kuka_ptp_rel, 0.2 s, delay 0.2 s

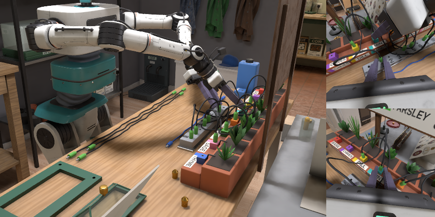R joints 98 5 -114 62 74 -35 49, 712 55 960, 64 32 -70, 44 -90 0, 20. L joints 90 40 -106 105 43 -45 65, 611 98 923, 67 -28 -69, -40 -92 -1, 20. Torso joints 364. Base. Camera 943 -1114 1412, -39 84 -38, 90 43 2

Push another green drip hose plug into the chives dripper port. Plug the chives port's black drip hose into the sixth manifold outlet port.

R: PTP_REL {A1 4.06, A2 3.38, A3 1.27, A4 6.73, A5 0.50, A6 -3.35, A7 1.10}
L: PTP_REL {A1 4.29, A2 3.49, A3 1.11, A4 4.91, A5 5.88, A6 -2.82, A7 -3.42}
